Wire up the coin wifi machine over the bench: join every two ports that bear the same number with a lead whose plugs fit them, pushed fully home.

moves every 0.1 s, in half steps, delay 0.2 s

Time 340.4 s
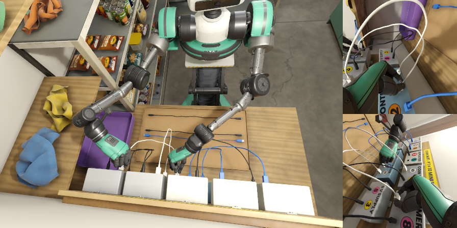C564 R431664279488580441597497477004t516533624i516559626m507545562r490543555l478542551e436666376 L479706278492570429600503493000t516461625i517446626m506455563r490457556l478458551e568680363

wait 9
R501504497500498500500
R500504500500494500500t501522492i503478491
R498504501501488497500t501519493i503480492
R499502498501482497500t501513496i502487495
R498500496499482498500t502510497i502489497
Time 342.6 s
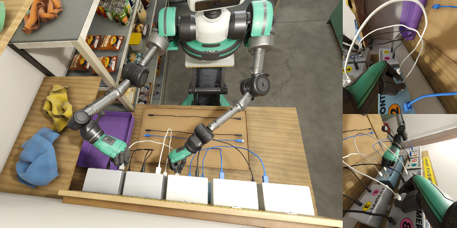C564 R431664279498579439599495491005t515533625i516560626m507545562r490543555l478542551e436660376 L479706278492570429600503493000t516461625i517446626m506455563r490457556l478458551e568680363

R501502497
hold
hold
hold
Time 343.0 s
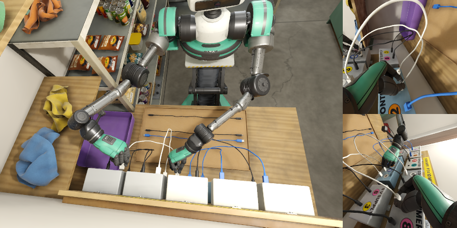C564 R431664280498579439599495491005t515533625i516560626m507545562r490543555l478542551e436660376 L479706278492570429600503493000t516461625i517446626m506455563r490457556l478458551e568680363

hold
hold
R500502496
hold
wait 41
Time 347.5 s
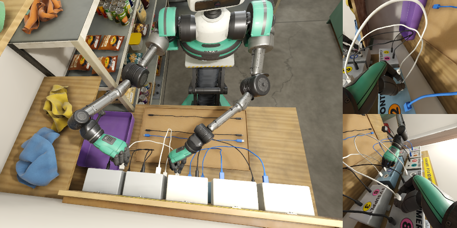C564 R431664280498579439599495491005t515533625i516560626m507545562r490543555l478542551e436660376 L479706278492570429600503493000t515461625i517446626m506455563r490457556l478458551e568680363

hold
Rt502512496i501489496
hold
hold
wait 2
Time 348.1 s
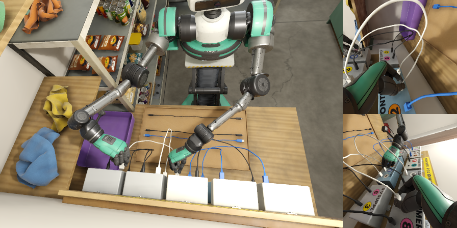C564 R431664280498579439599495491005t516533624i516560626m507545562r490543555l478542551e436660376 L479706278492570429600503493000t515461625i517446626m506455563r490457556l478458551e568680363

hold
hold
Rt501511497
hold
hold
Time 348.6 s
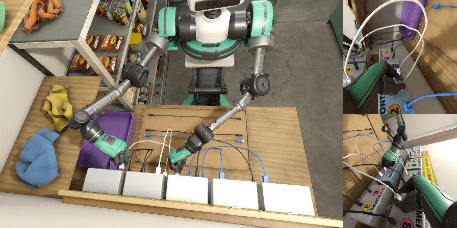C564 R431664280498579439599495491005t516533624i516560626m507545562r490543555l478542551e436660376 L479706278492570429600503493000t515461625i517446626m506455563r490457556l478458551e568680363

hold
hold
hold
hold
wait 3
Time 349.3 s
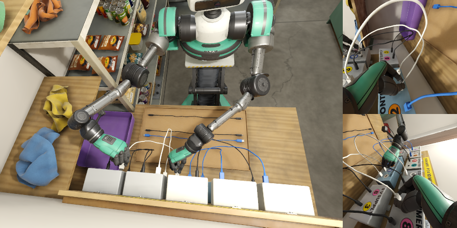C564 R431664280498579439599495491005t516533624i516560626m507545562r490543555l478542551e436660376 L479706278492570429600503493000t515461625i517446626m506455563r490457556l478458551e568680363

hold
Rt500511497
hold
hold
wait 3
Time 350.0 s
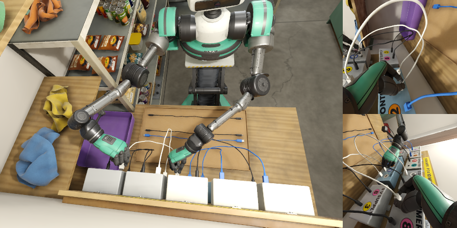C564 R431664280498579439599495491005t515533624i516560625m507545562r490543555l478542551e436660376 L479706278492570429600503493000t515461625i517446626m506455563r490457556l478458551e568680363

hold
R500502496504498500500 L504502489
R501502497508498498500 L502500495t501485494i502516494m500501502r500501502l500500501
R503502496510498497500 L501500497t501499498i500501498m500501505r500503503l500501503
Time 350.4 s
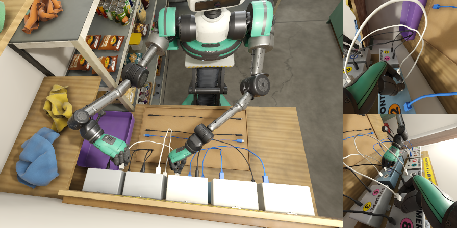C564 R431664280498579439599495491005t515533624i516560625m507545562r490543555l478542551e436660376 L479706278493570429600503493000t515461625i517446626m506455563r490457556l478458551e568680363

R503500496511500499500 L502498499t500511499i498488499m500502510r500502508l500501505
R502498499511500499500 L503498501t500514499i499485499r500503506l501502507
R502498504511498499500 L500498504t499514500i498484499r500500503
Rt500510497i502490497 L500492509t500507500i500493500m500500502r500500502l501501503
